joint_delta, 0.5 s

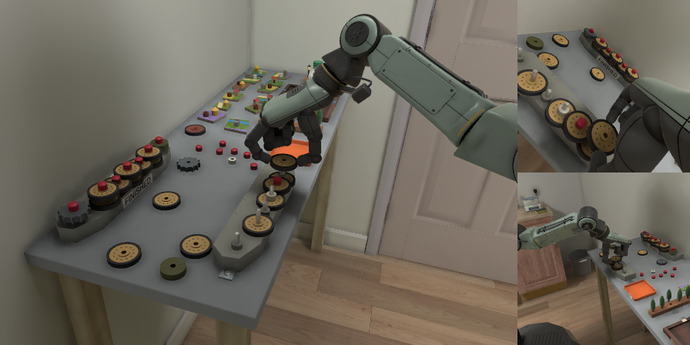R joints 17 4 105 27 -83 -46, 553 -37 807, -1 0 -100, 85 52 -1, 30, tips 21 23 131, 22 89 131, 8 55 76, -14 51 68. Torso joints 654. Base. Camera 185 562 1198, 50 -70 -51, -80 -59 3

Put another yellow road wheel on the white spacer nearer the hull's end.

R499508482498495503485t500505499i501495499m500499501r500499500
